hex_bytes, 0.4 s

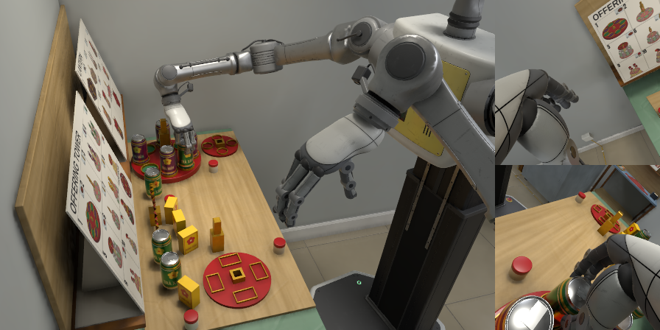R -185 829 1250, -1 100 0, 49 0 -87, 46, tips 13 19 134, 26 81 135, 7 81 135, -11 47 60. L 123 433 516, 0 100 0, 90 0 43, 104, tips 9 10 133, 25 -112 135, 7 -113 135, -11 -113 131. Base. Camera 948, 2 59 81, 100 -4 0

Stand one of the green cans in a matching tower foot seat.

8028078278008008008658096DC8368108A1815806898822800800800800800800800800800000800800800800800800800800800800800800800800800
